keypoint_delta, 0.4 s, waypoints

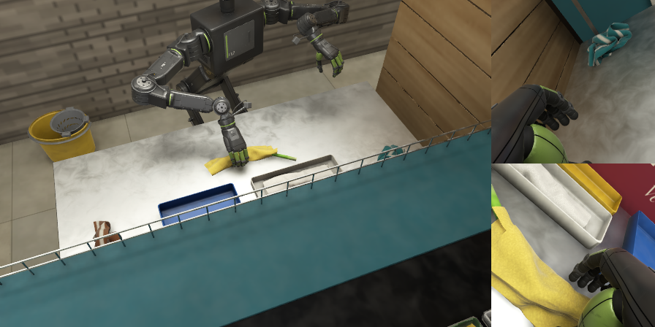R -51 1276 1098, 3 100 3, 44 2 -90, 60, tips 15 9 124, 21 84 125, 4 84 125, -13 85 121, -28 87 109. L 326 1133 1441, 16 98 -14, -73 21 65, 55, tips 15 -12 124, 21 -82 126, 4 -82 125, -13 -82 122, -28 -85 109. Base. Camera 2164, -2 77 64, 100 2 0

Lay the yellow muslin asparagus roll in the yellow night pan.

R494498498496502502501500495t500500500i500500500m500500500r500500500l500501500 L491509476502498498487502500t501494500i500503500m500500500r500501500l500501500 B500500500
